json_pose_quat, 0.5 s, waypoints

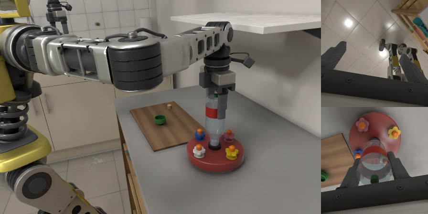R 360 -502 158, 0 0 -100, -50 -86 0, 53. L 374 402 323, 0 0 -100, 0 -100 0, 110. Base. Camera -189 -830 450, 65 65 -40, 68 -73 -7
{"right": {"position": [0.360, -0.502, 0.158], "rotation": [0.001, 0.965, -0.261, 0.000], "gripper": 0.053}, "left": {"position": [0.374, 0.402, 0.323], "rotation": [0.001, 1.000, 0.000, 0.000], "gripper": 0.110}, "base": [0.000, 0.000, 0.000]}

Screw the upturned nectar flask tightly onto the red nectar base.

{"right": {"position": [0.357, -0.504, 0.158], "rotation": [0.001, 0.965, -0.261, -0.001], "gripper": 0.043}}
